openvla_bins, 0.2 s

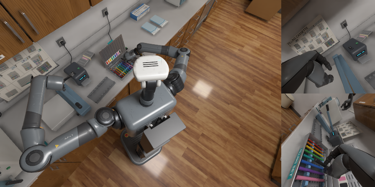R -131 -304 1300, -39 19 90, -84 32 -44, 0, tips 16 36 124, 24 56 125, 6 44 68, -13 42 60. L -506 -33 893, -4 44 90, 84 51 -21, 5, tips 16 -31 123, 25 -61 125, 6 -44 75, -13 -40 67. Base. Camera 1121, 4 -44 -90

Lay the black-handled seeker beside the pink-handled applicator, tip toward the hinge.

142 117 151 128 116 123 0 128 129 128 128 128 128 128 128 128 128 128 128 128 128 128 128 128 128 12 128 128 128 128 128 128 128 128 128 128 128 128 128 128 128
